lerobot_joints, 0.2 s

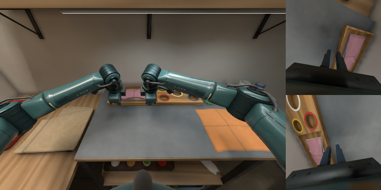R joints 80 17 -81 85 -120 88 156, 561 -37 94, 36 -2 -93, -93 0 -36, 17. L joints 72 29 -70 92 -123 90 147, 562 125 91, 35 1 -93, 93 0 35, 18. Torso joints 400. Base. Head 0 38. Camera 116 0 480, 79 0 -61, 0 -100 0
{"right_j1.pos": 79.9, "right_j2.pos": 16.7, "right_j3.pos": -81.0, "right_j4.pos": 84.5, "right_j5.pos": -120.0, "right_j6.pos": 87.5, "right_j7.pos": 156.3, "right_grip.pos": 16, "left_j1.pos": 72.1, "left_j2.pos": 29.5, "left_j3.pos": -70.5, "left_j4.pos": 92.2, "left_j5.pos": -123.3, "left_j6.pos": 90.0, "left_j7.pos": 147.2, "left_grip.pos": 17, "t1.pos": 399.6, "forward.pos": 0.0, "left.pos": 0.0, "turn_left.pos": 0.0, "pan.pos": 0.0, "tilt.pos": 37.9}

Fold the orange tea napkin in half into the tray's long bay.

{"right_j1.pos": 79.7, "right_j2.pos": 21.5, "right_j3.pos": -80.5, "right_j4.pos": 88.9, "right_j5.pos": -114.7, "right_j6.pos": 89.8, "right_j7.pos": 155.5, "right_grip.pos": 21, "left_j1.pos": 72.2, "left_j2.pos": 26.4, "left_j3.pos": -70.4, "left_j4.pos": 92.0, "left_j5.pos": -119.9, "left_j6.pos": 94.1, "left_j7.pos": 149.6, "left_grip.pos": 20, "t1.pos": 400.5, "forward.pos": 0.0, "left.pos": -0.2, "turn_left.pos": 0.0, "pan.pos": 0.0, "tilt.pos": 37.9}
